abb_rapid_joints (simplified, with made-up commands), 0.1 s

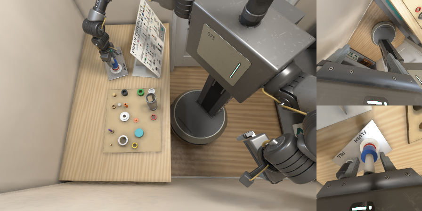R joints 93 70 -125 98 -58 -3 -16, 408 -537 103, 0 0 -100, 73 68 0, 60. L joints -11 139 38 140 -58 48 160, 305 317 471, -11 0 -99, -23 -97 3, 110. Torso joints 817. Base. Camera 530 178 1045, -17 -29 -94, -79 62 -5
T_ROB_R: MoveAbsJ [93.5,70.1,-125.3,98.1,-58.3,-3.0,-16.1], v10, fine, tool0;
T_ROB_R: g_MoveTo 60.2;
T_ROB_L: MoveAbsJ [-10.8,138.7,37.7,139.8,-57.7,48.0,160.4], v10, fine, tool0;
T_ROB_L: g_MoveTo 110.0;
Set_torso [816.7];
Set_base [0.0,0.0,0.0];

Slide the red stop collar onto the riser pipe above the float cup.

T_ROB_R: MoveAbsJ [99.1,72.4,-123.1,101.5,-65.7,-1.9,-14.9], v300, fine, tool0;
T_ROB_L: MoveAbsJ [-10.7,138.7,37.6,139.9,-57.8,48.0,160.4], v10, fine, tool0;
